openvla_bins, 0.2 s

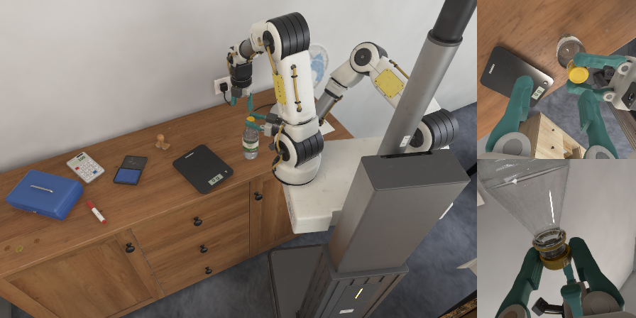R 46 -143 1233, -91 -29 30, -42 70 -58, 27. L 12 -194 1195, 3 65 76, 88 35 -33, 50. Camera 1839, -2 -65 -76

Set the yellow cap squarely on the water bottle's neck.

128 130 131 128 128 128 77 128 128 128 128 128 128 178
